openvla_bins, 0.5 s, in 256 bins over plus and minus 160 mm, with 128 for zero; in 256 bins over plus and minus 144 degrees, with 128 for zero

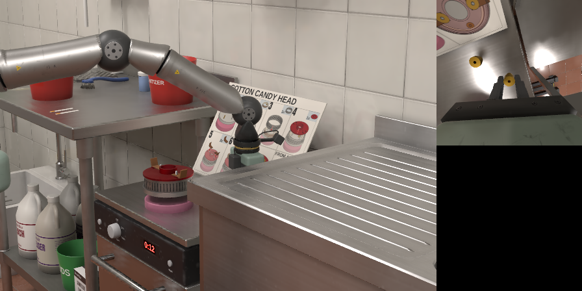R 74 130 1881, 1 97 26, 39 24 -89, 24. Base. Camera 661, -1 -97 -26

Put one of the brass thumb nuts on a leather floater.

78 92 129 128 85 117 28 128 128 128
